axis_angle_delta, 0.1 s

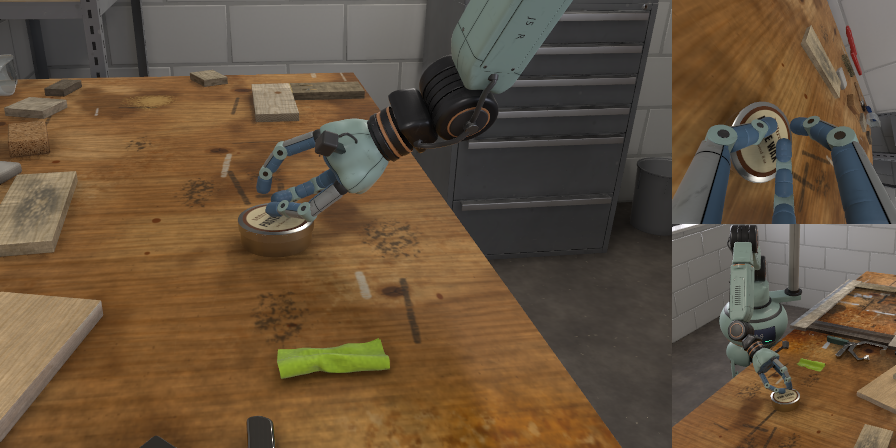R 671 -43 66, 73 43 -53, 66 -62 42, 17, tips 0 -17 147, 14 9 147, -15 8 146. Camera 148 537 401, 54 -73 -43, -80 -60 1

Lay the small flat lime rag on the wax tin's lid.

position: -2.9 2.1 1.3; rotation: -0.58 0.77 0.27 1.9; gripper: 5.9; thumb: 0.0 -2.1 0.0; index: 2.0 1.1 0.0; middle: -1.8 1.0 0.0
